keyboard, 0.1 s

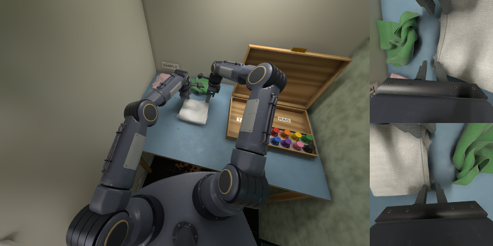R 147 667 613, -14 99 -5, 25 9 96, 22. L 25 662 640, 21 92 33, -20 37 -91, 22. Base. Head -15 57. Camera 706, 0 84 54, 100 0 0

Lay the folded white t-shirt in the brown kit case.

R> a1 r12 s2 z7 L> a1 r12 s2 z7
